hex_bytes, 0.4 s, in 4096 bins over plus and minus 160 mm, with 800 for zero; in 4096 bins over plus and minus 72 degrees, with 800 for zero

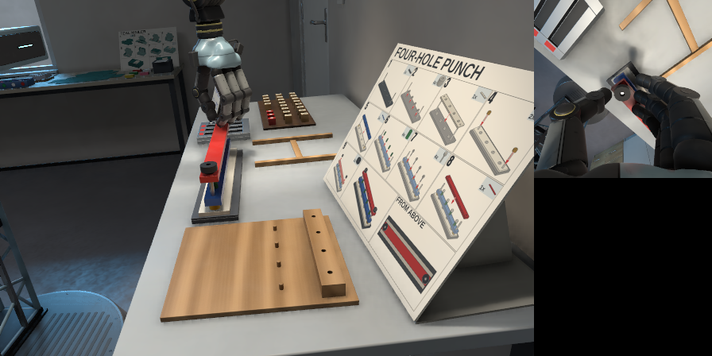R -131 243 956, 1 100 0, 77 0 -64, 37, tips 0 -31 176, 30 28 178, 0 29 178, -30 29 178. Base. Camera 360, -3 40 91, 100 8 0

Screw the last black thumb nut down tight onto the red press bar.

8028018047FE8007BBC1B800800800800800800800800800800800800800800800
